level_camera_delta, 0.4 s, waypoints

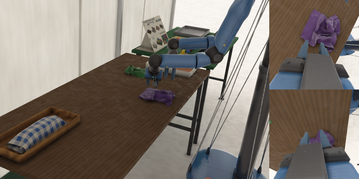R 288 747 1988, 0 100 0, 85 0 -52, 39. L 159 711 1754, 4 82 57, 99 4 -13, 40. Base. Camera 1632, 3 40 92, 100 -7 0

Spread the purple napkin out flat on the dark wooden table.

R503491482500523500500 L490489508473481496500 B500500500
